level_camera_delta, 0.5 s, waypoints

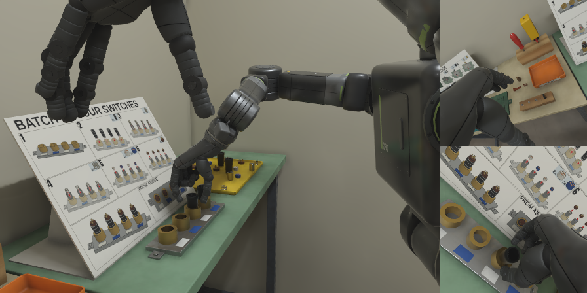R -69 286 754, 0 100 0, -98 0 18, 24, tips 15 19 124, 15 75 126, 6 43 73, -9 39 64, -21 39 59. L -73 32 314, 0 100 0, 99 0 -13, 96, tips 15 12 123, 21 -106 124, 4 -106 125, -13 -107 122, -28 -104 102. Base. Camera 343, 0 22 98, 100 2 0

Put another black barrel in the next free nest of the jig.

R508460531500504500499t500499500i500499500m500500501r499501502l500500501 L500500500 B500500500
